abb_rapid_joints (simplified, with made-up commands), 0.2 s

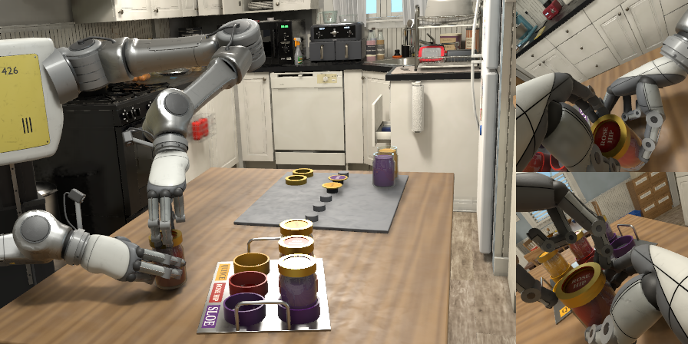R joints 44 23 -67 95 13 -26 112, 615 168 44, -12 87 -47, 99 14 0, 52, tips 13 17 134, 26 86 135, 7 86 135, -11 46 60. L joints 78 68 -95 123 45 -43 63, 617 172 101, 0 0 -100, -86 51 0, 60, tips 12 -12 134, 26 -87 136, 7 -88 136, -11 -43 67. Torso joints 755. Base. Camera 1614 -246 484, -82 51 -25, 54 84 -6
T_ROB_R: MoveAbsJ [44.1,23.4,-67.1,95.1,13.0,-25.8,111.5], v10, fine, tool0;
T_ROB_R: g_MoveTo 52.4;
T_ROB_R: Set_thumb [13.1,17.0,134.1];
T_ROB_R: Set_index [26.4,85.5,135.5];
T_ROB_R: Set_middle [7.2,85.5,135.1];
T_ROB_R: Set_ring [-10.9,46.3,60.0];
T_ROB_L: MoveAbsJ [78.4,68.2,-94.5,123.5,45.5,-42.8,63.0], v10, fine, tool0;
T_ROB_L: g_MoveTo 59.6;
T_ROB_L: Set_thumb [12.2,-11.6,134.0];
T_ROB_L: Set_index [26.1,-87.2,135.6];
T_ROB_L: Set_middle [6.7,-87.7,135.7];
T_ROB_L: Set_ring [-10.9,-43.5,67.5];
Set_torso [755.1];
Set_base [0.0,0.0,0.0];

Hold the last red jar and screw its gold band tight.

T_ROB_R: MoveAbsJ [43.8,23.4,-67.1,94.8,12.8,-25.4,111.4], v10, fine, tool0;
T_ROB_R: g_MoveTo 37.5;
T_ROB_R: Set_thumb [17.0,59.9,120.1];
T_ROB_R: Set_index [23.8,62.1,130.7];
T_ROB_R: Set_middle [5.8,63.9,129.3];
T_ROB_R: Set_ring [-10.9,45.5,60.5];
T_ROB_L: MoveAbsJ [75.9,64.8,-91.8,125.7,38.4,-59.3,84.8], v80, fine, tool0;
T_ROB_L: g_MoveTo 70.2;
T_ROB_L: Set_thumb [11.2,-6.9,134.0];
T_ROB_L: Set_index [26.1,-94.2,135.6];
T_ROB_L: Set_middle [6.6,-93.6,135.7];
T_ROB_L: Set_ring [-10.9,-43.5,69.5];
Set_torso [757.6];
